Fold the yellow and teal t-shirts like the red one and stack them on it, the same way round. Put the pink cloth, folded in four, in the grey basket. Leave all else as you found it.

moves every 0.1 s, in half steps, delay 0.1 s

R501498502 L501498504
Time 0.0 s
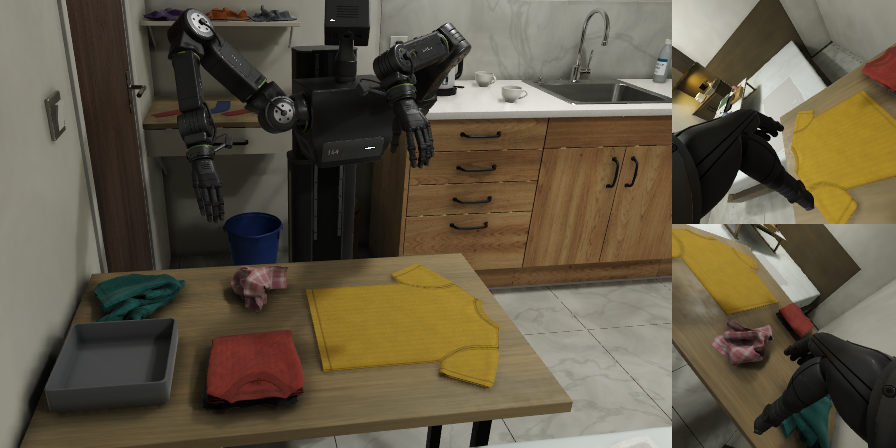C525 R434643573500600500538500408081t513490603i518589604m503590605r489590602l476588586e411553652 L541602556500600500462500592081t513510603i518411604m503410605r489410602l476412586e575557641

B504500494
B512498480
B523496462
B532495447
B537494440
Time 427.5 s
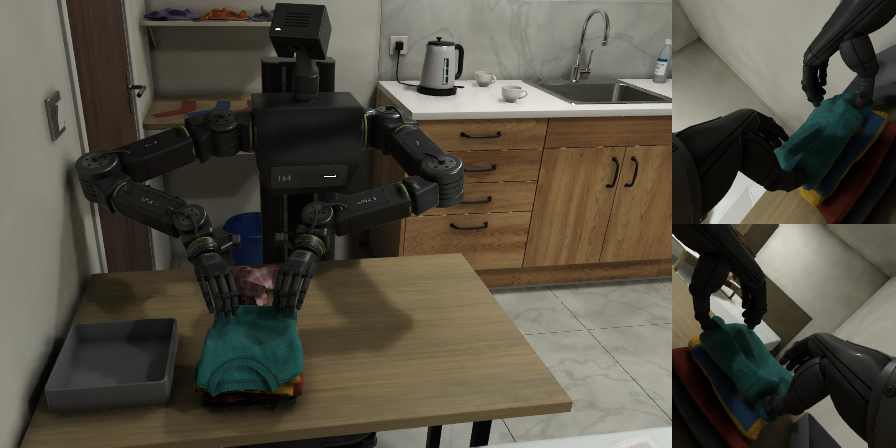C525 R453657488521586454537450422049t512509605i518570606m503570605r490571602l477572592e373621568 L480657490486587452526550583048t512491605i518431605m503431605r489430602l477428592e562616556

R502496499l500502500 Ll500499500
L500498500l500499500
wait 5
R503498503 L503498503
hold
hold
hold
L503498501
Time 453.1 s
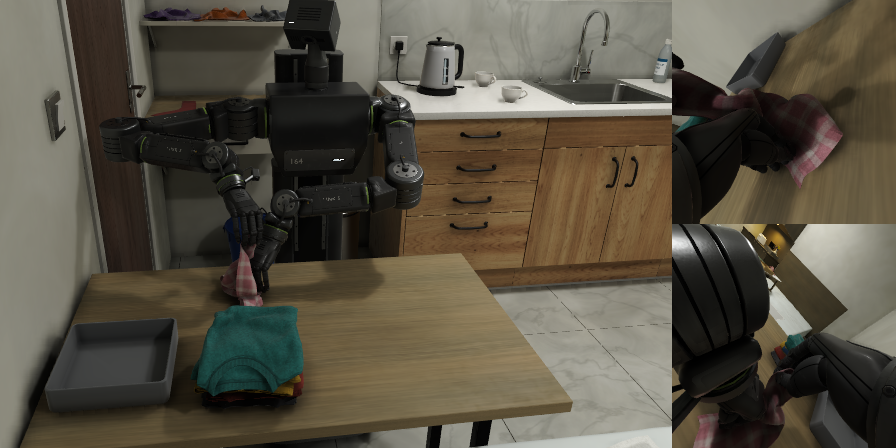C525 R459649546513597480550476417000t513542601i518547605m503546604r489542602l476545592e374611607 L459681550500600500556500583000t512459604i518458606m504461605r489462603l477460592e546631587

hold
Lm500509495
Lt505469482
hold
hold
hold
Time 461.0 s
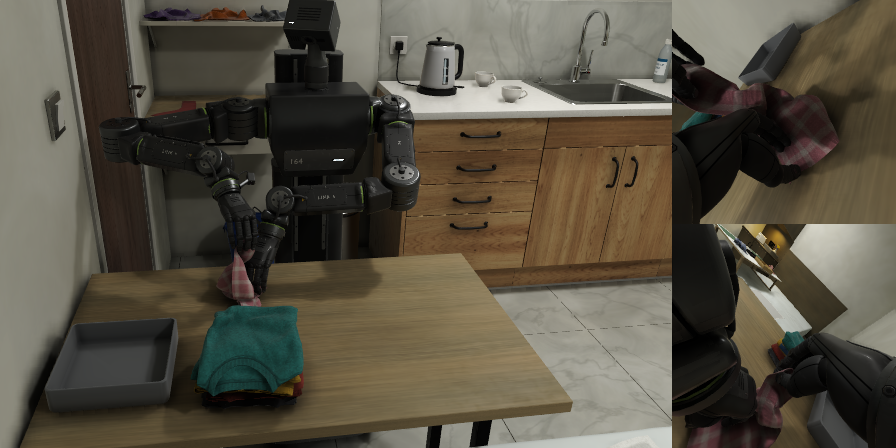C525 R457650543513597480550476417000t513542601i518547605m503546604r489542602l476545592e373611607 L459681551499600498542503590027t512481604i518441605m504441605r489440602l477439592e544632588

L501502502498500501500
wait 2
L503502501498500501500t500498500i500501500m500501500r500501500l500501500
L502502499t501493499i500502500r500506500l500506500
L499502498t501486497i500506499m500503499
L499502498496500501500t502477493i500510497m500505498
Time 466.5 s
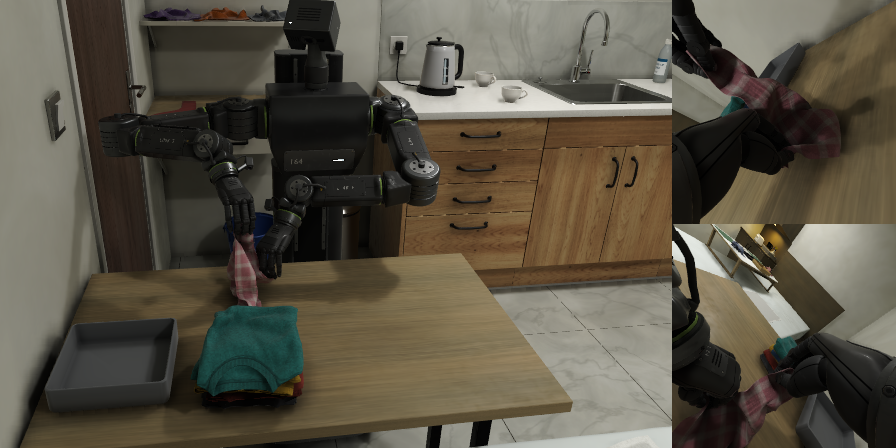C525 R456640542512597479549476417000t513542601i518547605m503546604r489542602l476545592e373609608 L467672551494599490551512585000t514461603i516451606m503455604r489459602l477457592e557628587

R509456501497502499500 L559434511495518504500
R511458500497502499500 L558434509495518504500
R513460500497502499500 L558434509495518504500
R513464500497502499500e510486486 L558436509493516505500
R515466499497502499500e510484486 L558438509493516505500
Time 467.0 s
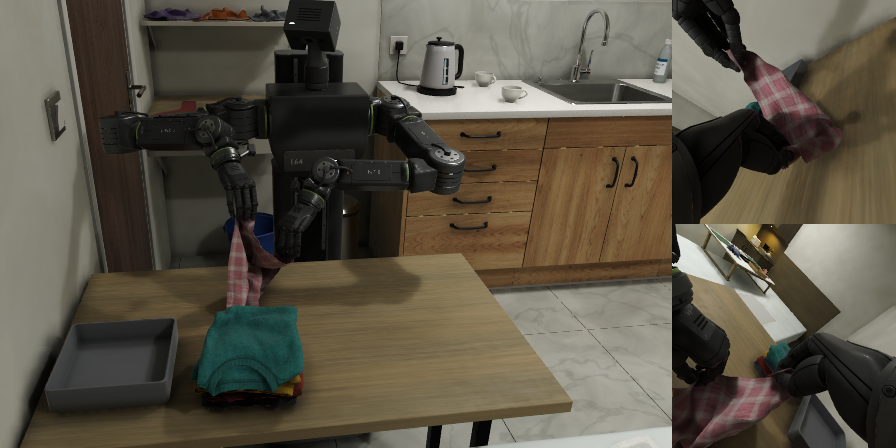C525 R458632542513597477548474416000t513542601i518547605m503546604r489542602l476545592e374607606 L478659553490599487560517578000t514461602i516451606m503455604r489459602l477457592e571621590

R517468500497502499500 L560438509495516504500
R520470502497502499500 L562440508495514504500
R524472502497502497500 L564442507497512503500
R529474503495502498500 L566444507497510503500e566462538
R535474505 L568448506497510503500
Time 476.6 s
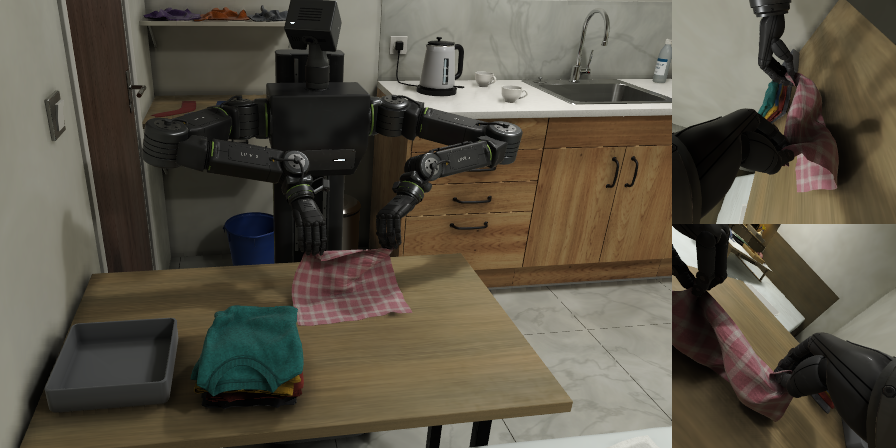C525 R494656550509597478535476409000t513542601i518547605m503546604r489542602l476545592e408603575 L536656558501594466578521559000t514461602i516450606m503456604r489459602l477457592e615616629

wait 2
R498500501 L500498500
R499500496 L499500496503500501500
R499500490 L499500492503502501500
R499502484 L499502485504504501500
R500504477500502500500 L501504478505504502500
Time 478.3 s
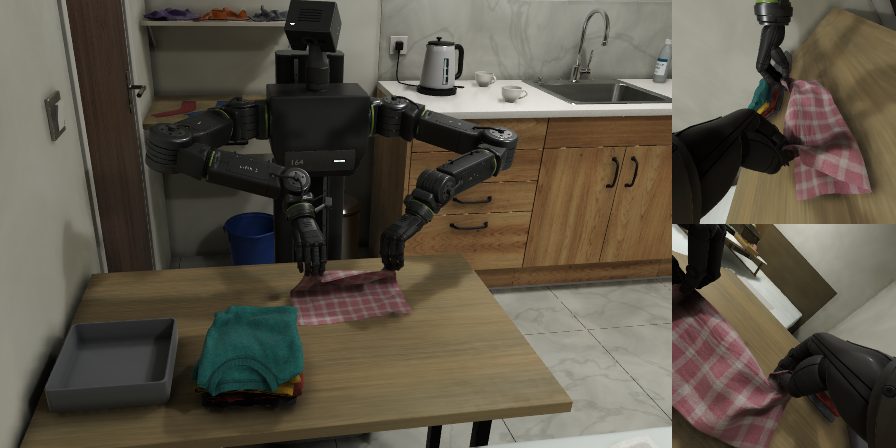C525 R494663535507597477531476408000t513542601i518547605m503546604r489542602l476545592e410606574 L537663544495598479584516552000t514461602i516450606m503455604r489459602l477457592e609616619

R498530469 L502528470510512499500
R496530470500504500500 L503530471510512499500e474508469
R496532472 L503530473510512499500e472512467
R497532473500504500500 L502532474510512499500
R498534475498504501500 L502534476510514499500m500506497
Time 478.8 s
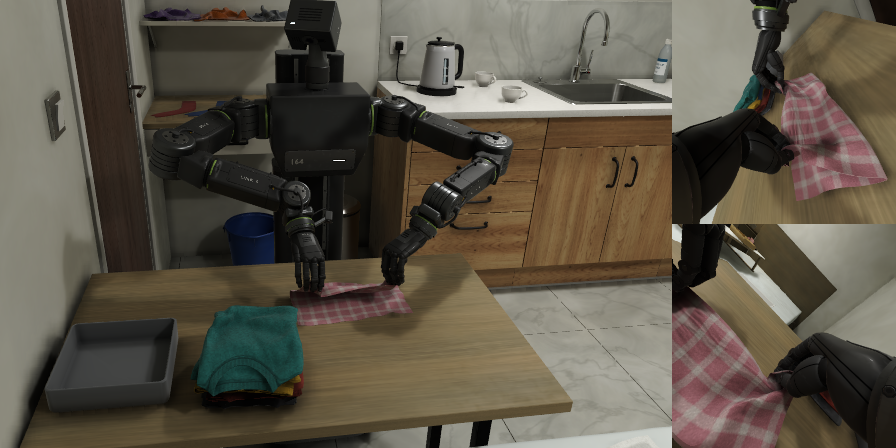C525 R494669528507597477529476407000t513542601i518547605m503546604r489542602l476545592e412609573 L537669538494599487588511545000t514460602i516451606m503455604r489459602l477457592e604619613

R498536475498504501500 L502534476513514500500
R498536477497506499500 L503534478513514500500t503476486
R500534481 L502534482510512499500m501506497
R500532487500504500500 L502534487508512499500i500520491
R499528492 L501528491
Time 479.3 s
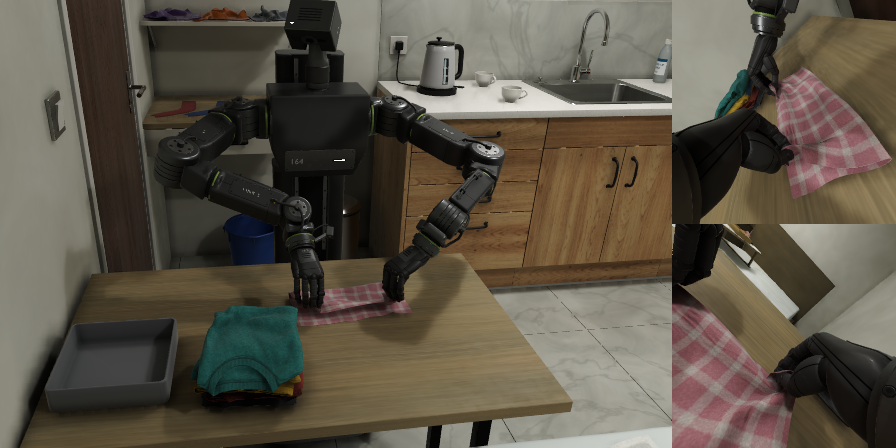C525 R494676524506597476526476407000t513542601i518547605m503546604r489542602l476545592e414613572 L538676534493600496592508538000t514460602i516451606m503456604r489459602l477457592e598623607

R499526496500502500500e514512497 L501524496502506499500
R499518498 L501518497
R500512500 L500512500
hold
hold
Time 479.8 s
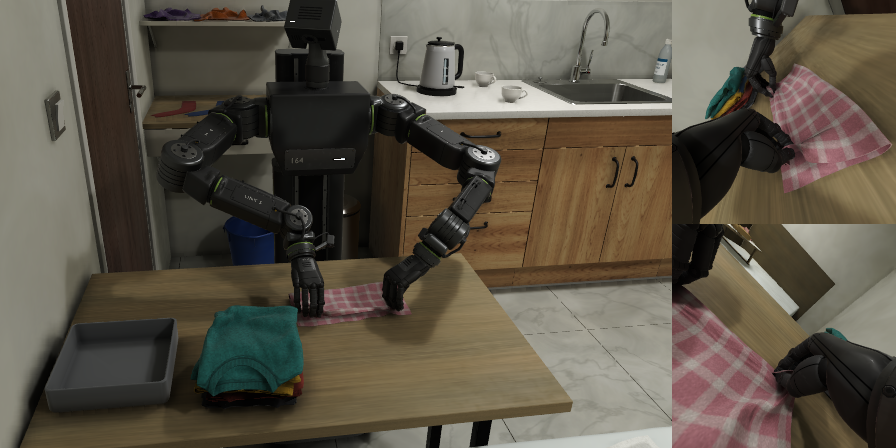C525 R494680523506597477525476406000t514542601i518547605m503546604r489542602l476545592e416616572 L538680533494600497594507535000t516460602i520451606m503456604r489459602l477457592e595625605

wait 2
R498500501
L500500500500502500500
R500500500 L499500498502502499500
R499500498503502501500 L499500496501502497500
L501500496
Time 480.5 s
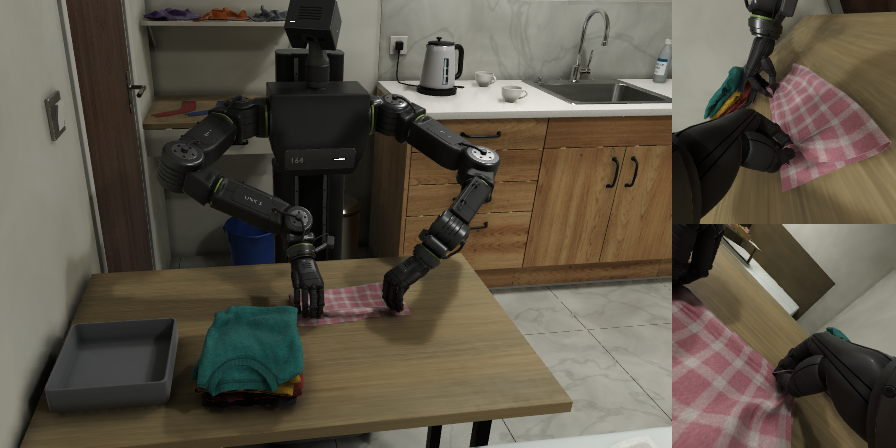C525 R494680522506597477525476406000t514542601i518547605m503546604r489542602l476545592e416616572 L538680532494600498594507534000t516460602i520451606m503456604r489459602l477457592e595625605

R501498497504502501500 L500500494501502496500
R501498497504502501500 L502502493
L500500494501502496500
R499500498503502501500 L501500496
hold
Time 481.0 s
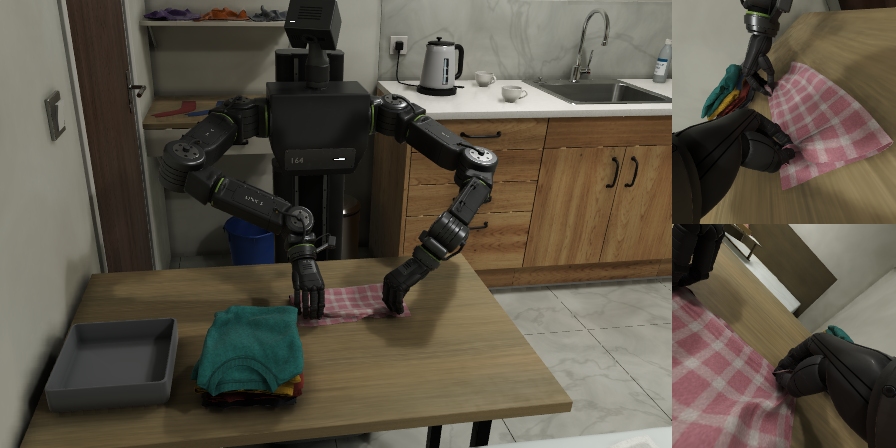C525 R494681522505598479524479405000t514542601i518547605m503546604r489542602l476545592e417615572 L538681531496600499594504533000t516460602i520451606m503456604r489459602l477457592e593625603

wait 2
Rt503520488
R500498500t502513493i499488495m501496499r500502500l500501500 L501498502t500484491i497515494m500503499r500499500l500498500
R499498498t500499500i499496498m501500500r500505500l500504500 L503498503t498499499i497506498m500498501r500494500l500495500
R501498496503500501500t499488503i499502500m500503501r500506500l501506500 L505500502502500499500t497509502i498501499m500496501l500493500
Rt499485503i499504500m500505501r500507500l500506500 L506500504501500497500t497515502i499497499m500491501r500490500l500492500
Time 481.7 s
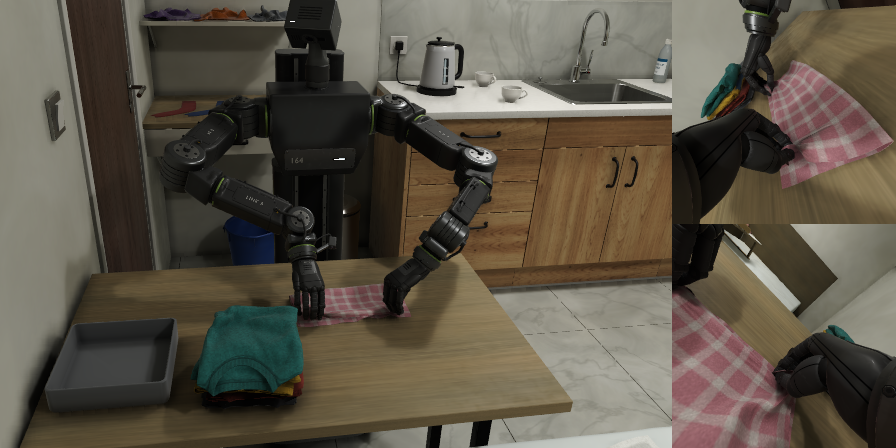C525 R494681521505598480524479405000t514541601i518548605m503546604r489545602l476547592e418615571 L539681530497600498594504533000t514461602i518451606m503455605r489456602l477454592e592625603

R501498496504500501500t499485503i499502500m500504501l500504500 L506498504t498512502i500500499m500495500r500496500l500496500
R501498496i500504500m500504500r500505500l500505500 L506498504t499511501i500494500m500493500r500493500l500493500
R501498496504500501500m500503500 L506498504t500503500i500497500m500498500r500497500l500496500
R501498497t500497500i500503500m500503500r500504500l500504500 L506498504501500497500t501504500i500494500m500495500r500494500l500494500
R501498497t500496500i500503500m500503500r500503500l500503500 Lt501502500i500497500m500498500r500497500
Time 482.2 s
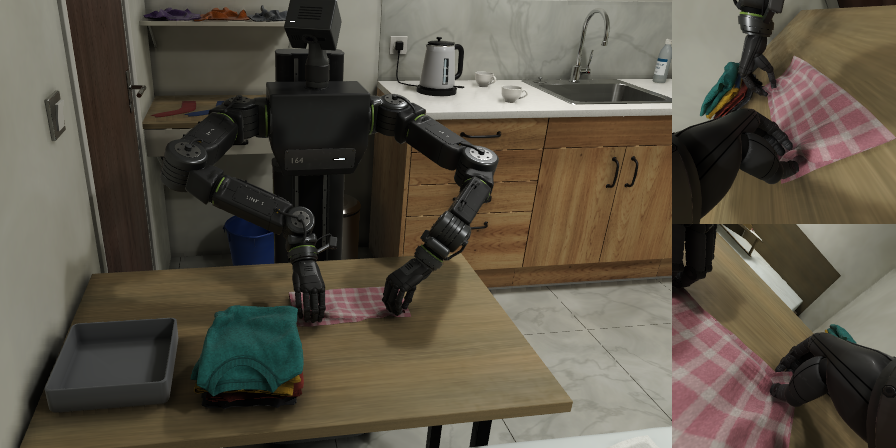C525 R494681520504598482524482405014t513526604i517553605m503553605r489553602l477554592e418615571 L540681531498600499594502533016t512475604i518447605m503447605r489447602l477445592e593625603

R501498497503500501500t500495500m500503500r500503500l500503500 L504498505t500504500i500496500m500496500r500495500l500495500
R501498496504500501500t500495500i500503500m500503500r500503500l500503500 L506498504r500497500
R501498496t500495500r500503500l500503500 L506498504499500498500t500504500i500496500m500496500r500496500l500496500
R501498496t500495500i500503500m500503500r500503500l500503500 L506498504
R501498497503500501500t500495500 L503498503501500497500t500504500i500496500m500496500r500496500l500496500
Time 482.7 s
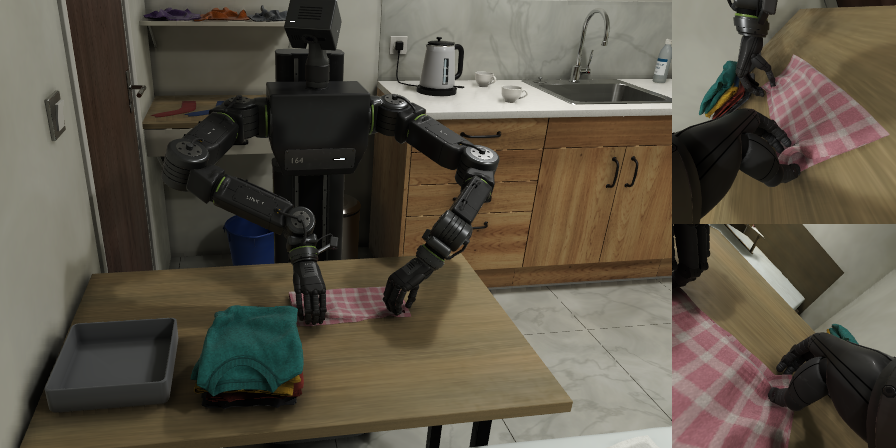C525 R495680519504599485524484404024t512520604i517557605m503557605r489557602l477559592e419614571 L541681531499600500594501533026t513480604i518441605m503441605r489441602l477439592e593625604

R501498497503500501500i500502500l500502500 L503498503
Rr500501500 L503498503
hold
Rt501500500
Rt501501500
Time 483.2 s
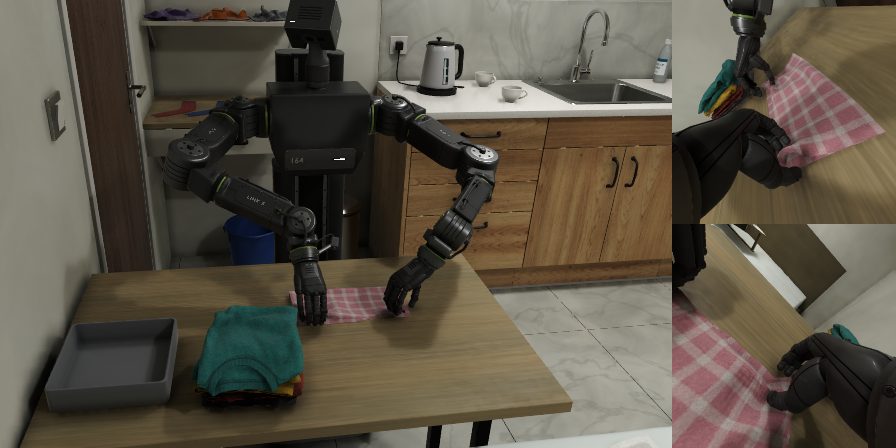C525 R495680519503599486524486404030t513517604i517559605m503559605r489559602l477561592e420614571 L542681532500600500594500533032t512483604i518438605m503438605r489438602l477436592e594624604

Rt500502500
Rt500503500
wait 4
R498498501
R497498499m500501500 L499496503499500498500
R499498496 L499492503501500496500
R500496494t500499500i500501500r500501500l500501500 L499488503
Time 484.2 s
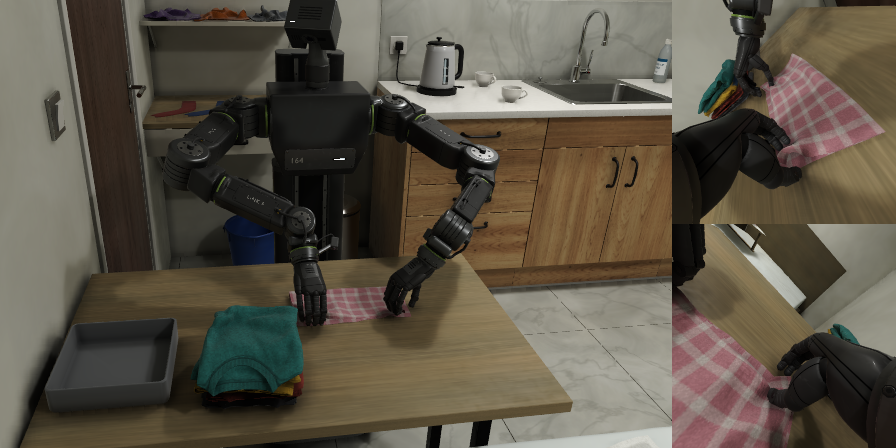C525 R495680518503599486524486404027t513520604i517559605m503559605r489559602l477561592e420614571 L542681532500600500594500533032t512483604i518438605m503438605r489438602l477436592e594624604

R499496492 L499486504502500493500
R498496488 L502486506503502490500
R497498484 L509488507503504490500
R496498482 L513492508504506492500
R494498483 L515496507502506493500
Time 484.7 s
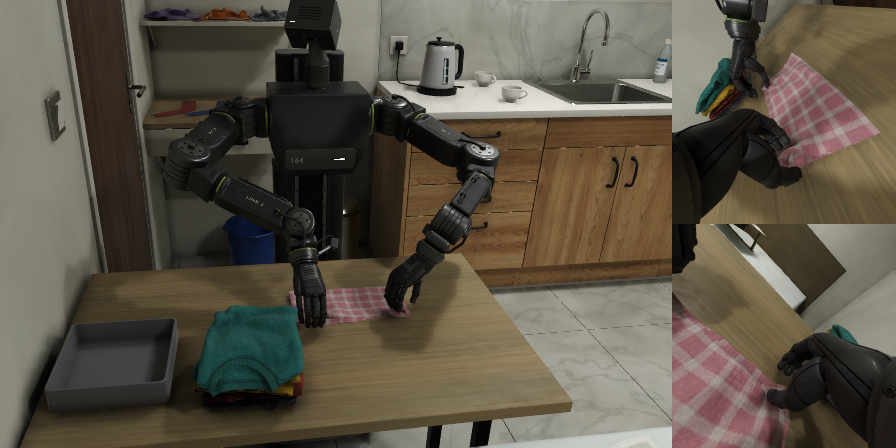C525 R495680516503599486524486404029t513519604i517560605m503560605r489560602l477562592e420614570 L543678532505600502595494532032t512483604i518438605m503438605r489438602l477436592e594622603

R494498483 L515500507
R495500485 L513508506501502496500
R495500487 L510514505
R496500489500500500500 L512512504
R497498492 L515508505
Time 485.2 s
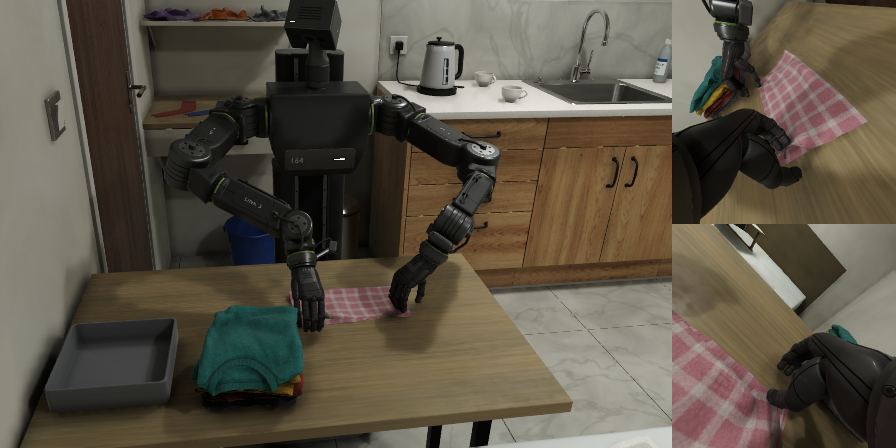C525 R494680512503599486524486404029t513519604i517560605m503560605r489560602l477562592e421614570 L546680533508600502595491529032t512483604i518438605m503438605r489438602l477436592e594622604

R499494496 L519502506
R497492499 L521500505
R498488501500498500500 L519498506501502502500
R497486503e499486498 L517496505499502503500
R497482503497496499500 L513492506e508494504
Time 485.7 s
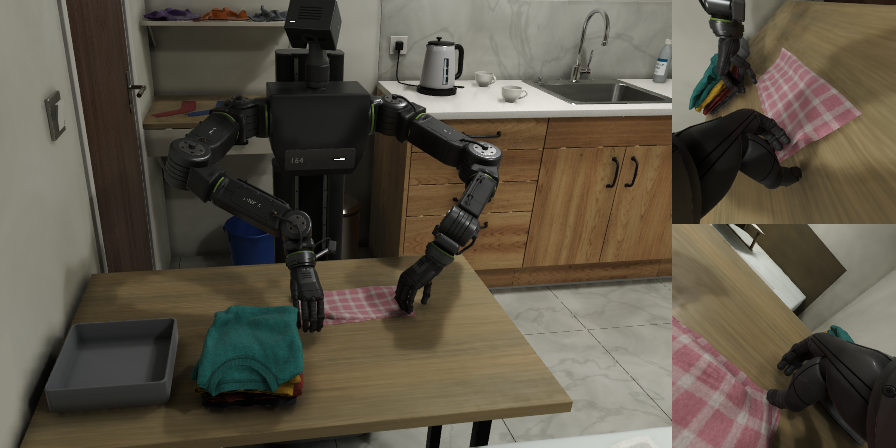C525 R493679511503599487524486404029t513519604i517560605m503560605r489560602l477562592e421614570 L550680534508600503595491529032t512483604i518438605m503438605r489438602l477436592e595622605

R498480505497496499500 L512488509499502503500
R498474505497494499500 L510486509499502503500
R496476508 L508486510
R496474508498494501500 L505486509499502503500
R496476508 L503486509499502503500
